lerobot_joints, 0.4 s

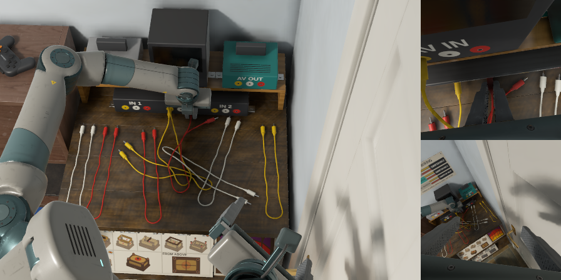R joints 35 137 30 125 -30 64 -126, 306 -222 676, 66 30 -69, 5 -93 -36, 128. L joints 88 41 -112 82 -107 64 -93, 730 368 34, 23 19 -96, 62 -79 0, 11. Torso joints 790. Base. Camera -41 -419 1527, 41 38 -83, 66 -75 -1
{"right_j1.pos": 34.5, "right_j2.pos": 136.8, "right_j3.pos": 30.4, "right_j4.pos": 125.1, "right_j5.pos": -30.2, "right_j6.pos": 63.6, "right_j7.pos": -126.4, "right_grip.pos": 100, "left_j1.pos": 87.7, "left_j2.pos": 40.8, "left_j3.pos": -112.5, "left_j4.pos": 81.7, "left_j5.pos": -107.3, "left_j6.pos": 64.0, "left_j7.pos": -92.8, "left_grip.pos": 9, "t1.pos": 789.8, "forward.pos": 0.0, "left.pos": 0.0, "turn_left.pos": 0.0}

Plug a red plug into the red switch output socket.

{"right_j1.pos": 34.7, "right_j2.pos": 136.7, "right_j3.pos": 30.4, "right_j4.pos": 125.1, "right_j5.pos": -30.2, "right_j6.pos": 63.7, "right_j7.pos": -126.4, "right_grip.pos": 100, "left_j1.pos": 87.7, "left_j2.pos": 40.8, "left_j3.pos": -112.4, "left_j4.pos": 81.6, "left_j5.pos": -107.2, "left_j6.pos": 64.2, "left_j7.pos": -92.5, "left_grip.pos": 20, "t1.pos": 789.8, "forward.pos": 0.0, "left.pos": 0.0, "turn_left.pos": 0.0}
